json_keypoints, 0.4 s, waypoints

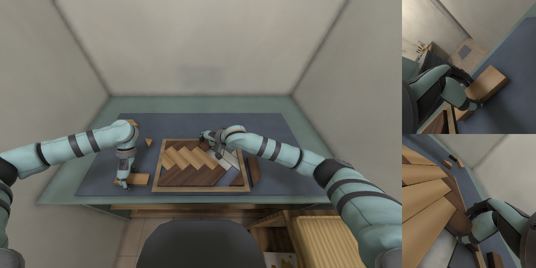R 499 -26 39, 13 13 -98, 70 69 19, 39, tips 12 12 104, 21 63 105, 5 63 105. L 330 282 35, 0 0 -100, 100 -3 0, 42, tips 13 -9 104, 20 -64 105, 5 -64 105. Base. Head 0 45. Camera 125 0 570, 63 0 -77, 0 -100 0
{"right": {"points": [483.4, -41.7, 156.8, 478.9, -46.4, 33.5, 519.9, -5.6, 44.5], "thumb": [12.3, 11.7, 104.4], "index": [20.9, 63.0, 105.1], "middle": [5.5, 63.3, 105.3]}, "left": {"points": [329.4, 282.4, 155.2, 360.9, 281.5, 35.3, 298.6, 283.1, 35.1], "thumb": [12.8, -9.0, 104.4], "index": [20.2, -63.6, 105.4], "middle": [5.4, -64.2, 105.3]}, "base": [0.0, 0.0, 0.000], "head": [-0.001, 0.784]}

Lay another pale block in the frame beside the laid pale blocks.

{"right": {"points": [483.0, -43.0, 155.8, 484.6, -41.7, 33.8, 515.4, -11.0, 42.6], "thumb": [14.9, 34.7, 99.4], "index": [19.7, 52.0, 103.1], "middle": [5.4, 51.7, 102.0]}, "left": {"points": [329.5, 283.4, 175.9, 342.0, 283.0, 55.9, 317.7, 283.6, 55.8], "thumb": [14.2, -34.6, 99.8], "index": [18.9, -49.5, 102.9], "middle": [5.4, -49.9, 102.0]}, "base": [0.0, -0.1, 0.000]}
